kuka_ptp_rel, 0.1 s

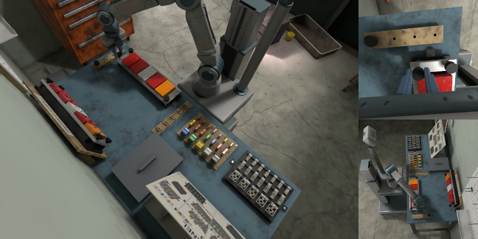R joints 65 18 16 99 -5 65 -138, 351 -381 86, -1 0 -100, -100 0 1, 24. Torso joints 367. Base. Camera 713 376 873, -36 -30 -88, -71 70 5

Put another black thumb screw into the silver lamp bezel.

PTP_REL {A1 -0.01, A2 0.05, A3 -0.02, A4 0.35, A5 -0.03, A6 -0.40, A7 0.03}
GRIP(10.2)
